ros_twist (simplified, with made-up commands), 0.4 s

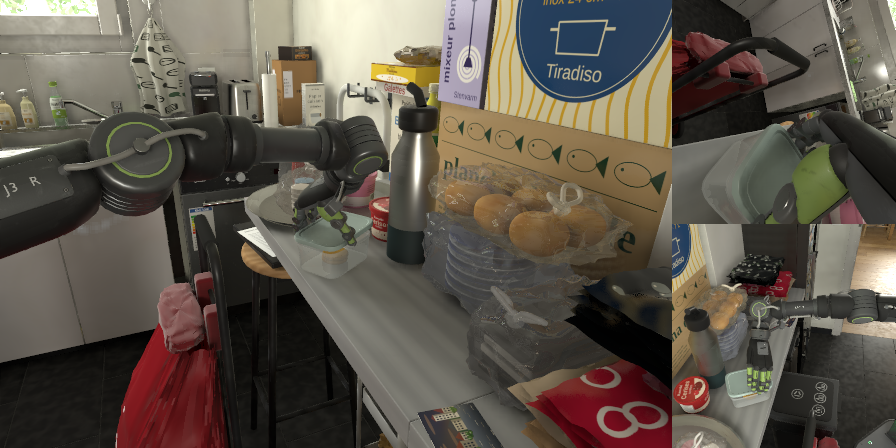R 623 -334 994, 34 -9 -93, 24 97 -1, 83, tips 16 -8 111, 25 105 108, 6 106 112, -11 98 111, -29 96 91. Camera -65 -634 1320, 86 34 -38, 37 -93 0

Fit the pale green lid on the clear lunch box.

twist: {linear: {x: 0.002, y: 0.000, z: -0.026}, angular: {x: 0.02, y: 0.01, z: -0.01}}
gripper: {position: 0.083}
thumb: {thumb_x: 0.000, thumb_y: -0.002, thumb_z: -0.001}
index: {index_x: 0.000, index_y: 0.000, index_z: 0.000}
middle: {middle_x: 0.000, middle_y: 0.000, middle_z: 0.000}
ring: {ring_x: 0.000, ring_y: 0.000, ring_z: 0.000}
little: {little_x: 0.000, little_y: 0.000, little_z: 0.000}
